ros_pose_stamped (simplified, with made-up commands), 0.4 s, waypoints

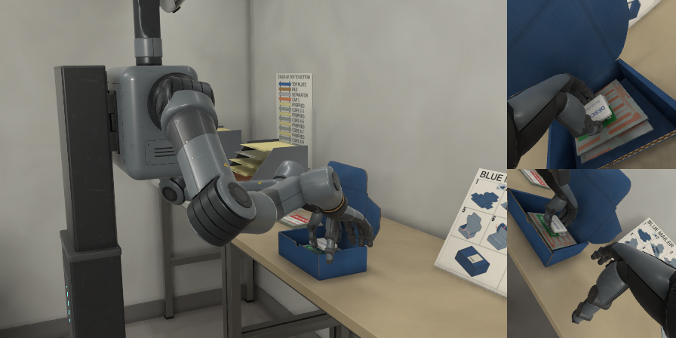R 452 -219 914, 9 3 -100, 91 41 9, 96, tips 17 -16 120, 29 109 122, 6 110 123, -18 110 119. L 524 -10 864, 0 0 -100, -100 0 0, 45, tips 16 -18 124, 26 -79 125, 6 -79 125, -16 -80 121. Base. Camera -259 -1274 1344, 40 90 -18, 91 -41 -2
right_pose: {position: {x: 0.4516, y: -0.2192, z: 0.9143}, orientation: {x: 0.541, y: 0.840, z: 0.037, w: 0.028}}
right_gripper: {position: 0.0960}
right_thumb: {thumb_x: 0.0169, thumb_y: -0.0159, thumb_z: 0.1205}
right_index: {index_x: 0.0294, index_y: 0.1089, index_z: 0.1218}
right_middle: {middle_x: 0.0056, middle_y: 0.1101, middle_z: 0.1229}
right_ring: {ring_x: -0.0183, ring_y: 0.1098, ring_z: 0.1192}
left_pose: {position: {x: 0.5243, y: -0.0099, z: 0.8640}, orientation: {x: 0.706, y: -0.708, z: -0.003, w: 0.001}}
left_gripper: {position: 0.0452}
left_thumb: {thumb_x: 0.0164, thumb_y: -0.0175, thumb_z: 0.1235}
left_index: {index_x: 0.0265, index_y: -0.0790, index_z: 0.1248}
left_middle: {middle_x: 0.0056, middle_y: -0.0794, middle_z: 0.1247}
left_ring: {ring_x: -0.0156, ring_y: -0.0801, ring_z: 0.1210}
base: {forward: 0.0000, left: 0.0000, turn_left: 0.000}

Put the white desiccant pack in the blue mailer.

right_pose: {position: {x: 0.4518, y: -0.2192, z: 0.9142}, orientation: {x: 0.541, y: 0.839, z: 0.037, w: 0.028}}
right_thumb: {thumb_x: 0.0173, thumb_y: -0.0160, thumb_z: 0.1207}
right_index: {index_x: 0.0298, index_y: 0.1082, index_z: 0.1223}
right_middle: {middle_x: 0.0056, middle_y: 0.1095, middle_z: 0.1232}
left_pose: {position: {x: 0.5204, y: -0.0097, z: 0.8500}, orientation: {x: 0.706, y: -0.708, z: -0.002, w: 0.001}}
left_gripper: {position: 0.0304}
left_thumb: {thumb_x: 0.0171, thumb_y: -0.0325, thumb_z: 0.1207}
left_index: {index_x: 0.0257, index_y: -0.0693, index_z: 0.1237}
left_middle: {middle_x: 0.0056, middle_y: -0.0754, middle_z: 0.1243}
left_ring: {ring_x: -0.0155, ring_y: -0.0790, ring_z: 0.1209}
